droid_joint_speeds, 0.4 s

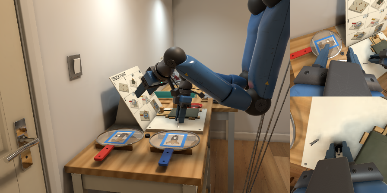R joints -27 3 105 1 -96 -4, 449 -29 34, 18 10 -98, 51 -86 0, 22. L joints 14 4 124 36 -89 -36, 550 201 224, 65 -44 -62, -56 -83 0, 52. Torso joints 741. Base. Camera 257 1170 443, 28 -93 -23, -96 -27 -6

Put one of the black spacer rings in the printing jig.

[0.00, 0.00, -0.01, 0.00, 0.00, 0.00, 0.53, 0.00, 0.00, 0.00, 0.00, 0.00, 0.00, 0.45, 0.000, 0.000, 0.000, 0.000]
